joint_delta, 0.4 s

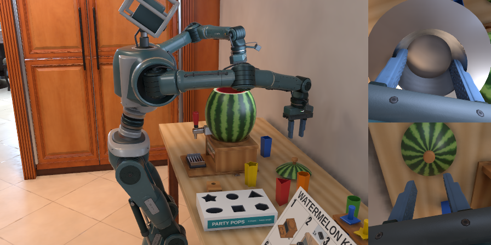R joints 98 24 -117 53 -69 77 -75, 610 -231 169, -1 0 -100, -99 -17 1, 40. L joints 113 27 -96 95 -76 86 -139, 479 71 336, 15 -7 -99, -43 -90 0, 64. Torso joints 434. Base. Camera -114 -1647 750, 17 93 -33, 98 -18 -1

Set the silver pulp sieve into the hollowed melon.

R499500500499500499500500 L549446559526565526469503 B500500500
